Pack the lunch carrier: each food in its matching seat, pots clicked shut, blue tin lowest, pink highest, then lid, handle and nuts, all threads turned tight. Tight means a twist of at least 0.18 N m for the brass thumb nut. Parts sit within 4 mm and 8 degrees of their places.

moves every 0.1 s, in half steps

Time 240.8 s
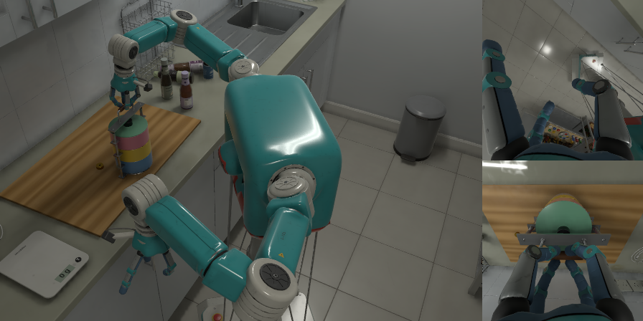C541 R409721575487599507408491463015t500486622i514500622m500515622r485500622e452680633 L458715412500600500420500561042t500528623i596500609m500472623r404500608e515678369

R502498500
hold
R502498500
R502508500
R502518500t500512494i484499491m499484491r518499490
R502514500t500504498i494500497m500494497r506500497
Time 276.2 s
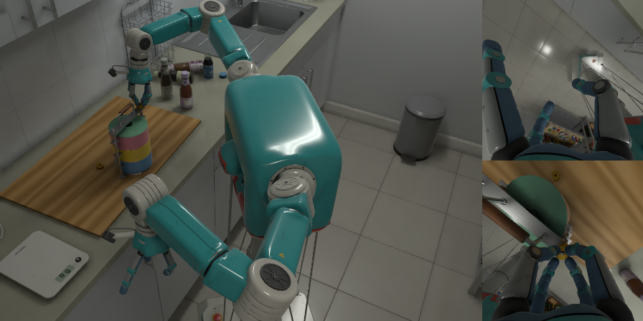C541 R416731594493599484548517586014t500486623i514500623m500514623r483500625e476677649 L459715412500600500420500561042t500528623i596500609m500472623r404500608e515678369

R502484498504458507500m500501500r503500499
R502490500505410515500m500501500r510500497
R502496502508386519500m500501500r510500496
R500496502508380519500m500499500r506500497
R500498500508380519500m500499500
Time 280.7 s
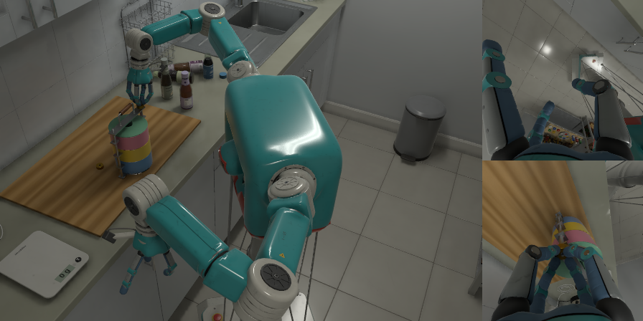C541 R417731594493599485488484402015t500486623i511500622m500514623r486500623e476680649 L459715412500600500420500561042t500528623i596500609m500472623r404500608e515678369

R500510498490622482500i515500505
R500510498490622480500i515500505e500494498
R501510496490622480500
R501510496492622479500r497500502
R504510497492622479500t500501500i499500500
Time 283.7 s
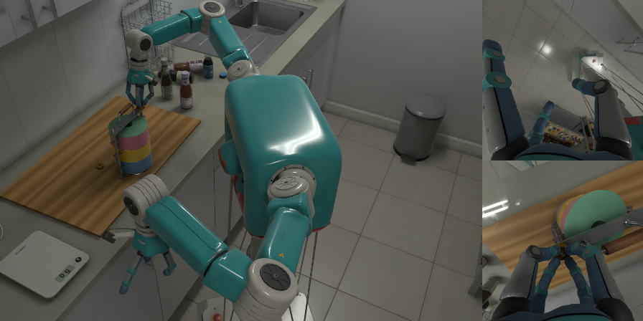C541 R416731594493598484400493501014t500487623i514500623m500514623r486500623e476678649 L459715412500600500420500561042t500528623i596500609m500472623r404500608e515678369

R502508500492614481500t500499500
R502508500492620479500m500501500
R504508499492618479500m500501501r501500500
R504508497492620481500
R502508500492620481500r502500500
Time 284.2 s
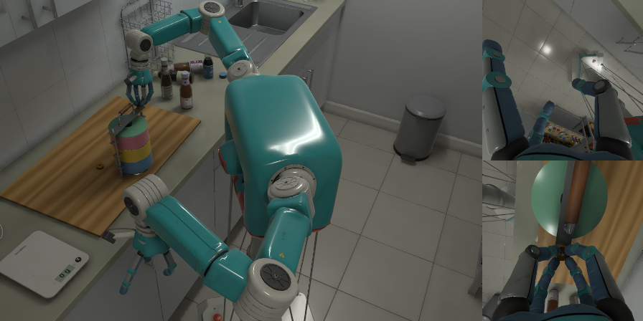C541 R416732594492598484458511590015t500486623i514500623m500515623r484500624e476678649 L459715412500600500420500561042t500528623i596500609m500472623r404500608e515678369

R502506500492620479500r503500499
R502506500490620480500r504500499
R502506498492614481500r505500498
R502504500495574487500r506500498
Rm500497499
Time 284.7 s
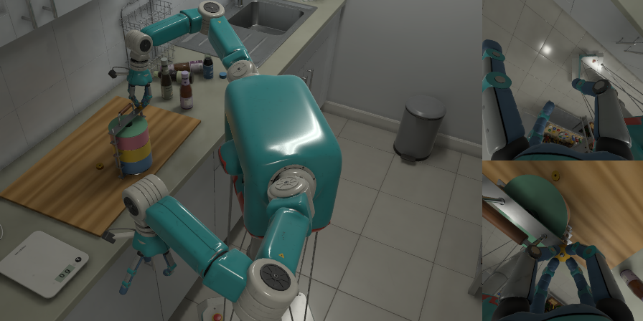C541 R416732594493599484548517586018t500486623i515500623m500517624r483500624e476678649 L459715412500600500420500561042t500528623i596500609m500472623r404500608e515678369

Rm500496498
Ri498500500r507500497
R502502500t500501501m500495498
R502490500m500495498r508500497
R502480500500494500500i497500499
R500482500504454507500m500495498
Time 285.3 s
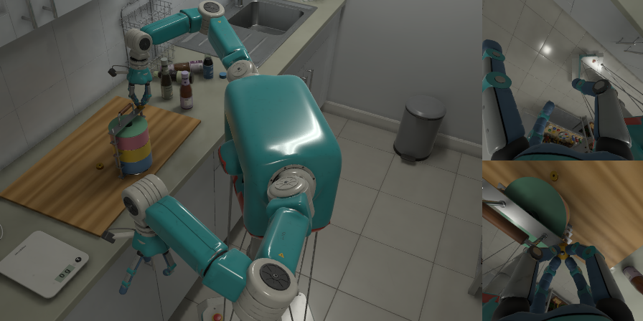C541 R416730594493599484550517585014t500486624i514500623m500513623r489500622e476678649 L458715412500600500420500561042t500528623i596500609m500472623r404500608e515678369

R502490502507410515500t500500499i499500499m500499499r499500500
R502496502508388519500m500501500r496500501e504492499
R502498500508384519500m500502501
R500496500508382519500i501500501r497500501
R502498500508390517500t500495500i505500501m500505501r494500501
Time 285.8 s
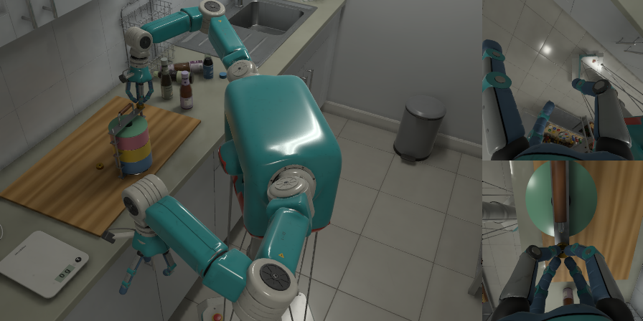C541 R416729593492598484467512594013t500487623i513500623m500513623r487500622e476677649 L459715412500600500420500561042t500528623i596500609m500472623r404500608e515678369

R500498500508430509500t500491500i509500500m500509500r490500500
R502498500508474500500r492500500
R500498500507496496500i506500500m500506500
R500498500507500496500
R500498500508500498500
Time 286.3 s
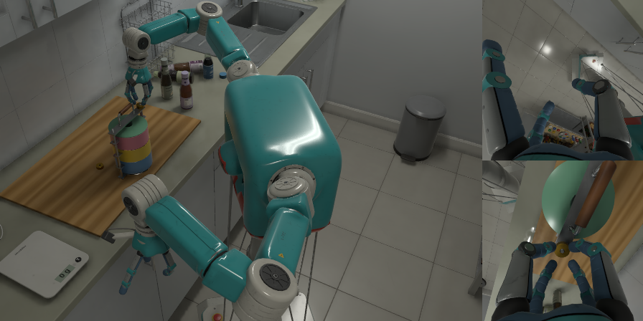C541 R416729594495599488431505572030t500478623i522500623m500522623r478500623e473679648 L459715412500600500420500561042t500528623i596500609m500472623r404500608e515678369

R502498500508500498500
R502500500507500496500
R502500500507502496500
R502498500507500496500
R502498500507500496500
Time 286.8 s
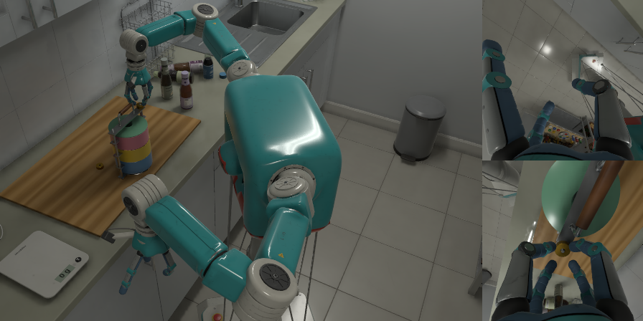C541 R416730594498600496431501572031t500478623i522500623m500522623r478500623e470680646 L458715412500600500420500561042t500528623i596500609m500472623r404500608e515678369

R500500498505500497500
R500504498506500499500
R502510500504500499500
R502516502
R502512502
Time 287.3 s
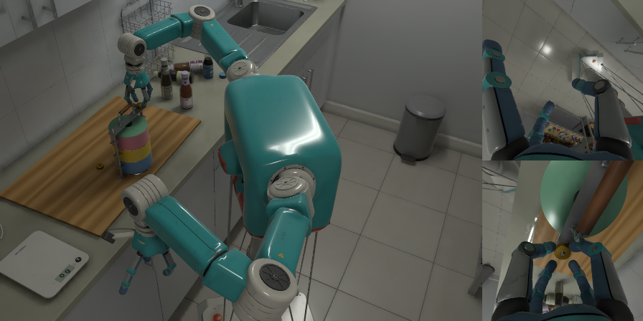C541 R416732593500600500431500572031t500478623i522500623m500522623r478500623e467681645 L458715412500600500420500561042t500528623i596500609m500472623r404500608e515678369

R502504500t500504500i496500500m500496500r504500500
R502500500i495500500m500495500
R502500500t500504500i495500500m500495500r504500500
Ri495500500m500495500r505500500
Rt500499500i500500499m500495500
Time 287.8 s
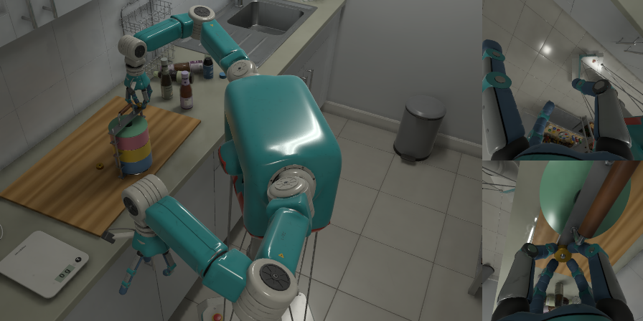C541 R416733593500600500431500572024t500481623i519500624m500518623r482500623e467681646 L459715412500600500420500561042t500528623i596500609m500472623r404500608e515678369

Ri500500499m500499500r505500500
Rt500507497i489500495m500491495r509500496
R502502502t500519491i473500485m500475484r524500485
R500504500500502500500t500524486i466500477m500468477r531500477
R500502500500514500500t500524485i465500476m500468476r531500476
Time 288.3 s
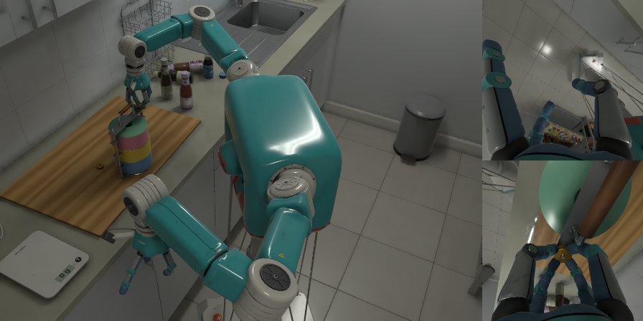C541 R416733593500600500431500573019t500483622i518500622m500515622r485500622e467681646 L459715412500600500420500561042t500528623i596500609m500472623r404500608e515678369

R500502502500528500500t500526483i463500472m500465473r534500473
R502502502500536500500t500528480i461500468m500463468r536500468
R502500502500542500500t500529479i460500466m500462466r537500466
R500500502500540500500
R500500502500532500500r537500467
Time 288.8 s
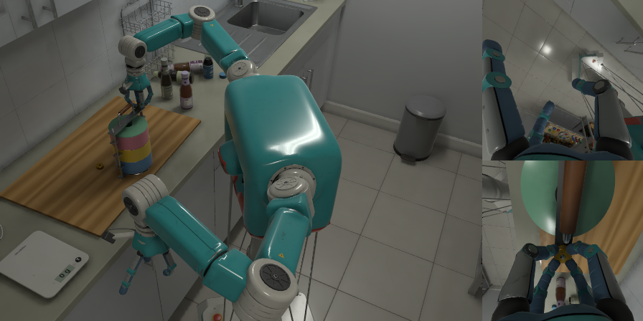C541 R416734593500600500459500591017t500484622i517500622m500514622r486500622e467681646 L459715412500600500420500561042t500528623i596500609m500472623r404500608e515678369

R500500502500520500500
hold
hold
R500500502502510500500
R500500502502520500500
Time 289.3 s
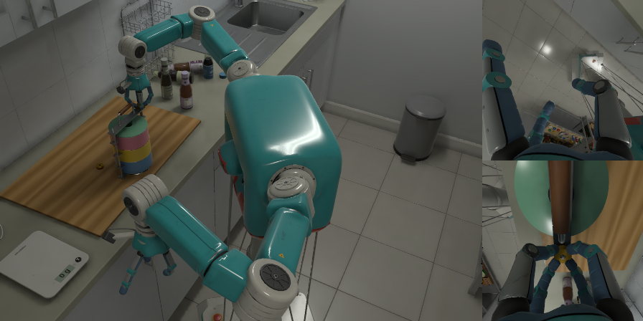C541 R417734593500600500468500595017t500484622i517500622m500514622r486500622e467681646 L459715412500600500420500561042t500528623i596500609m500472623r404500608e515678369

R500500502500522500500
R500500502500520500500
R500500502500514500500
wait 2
Rt500522486i467501477m500469477r530501478
R498498502t500508496i487500494m500488494r512500494
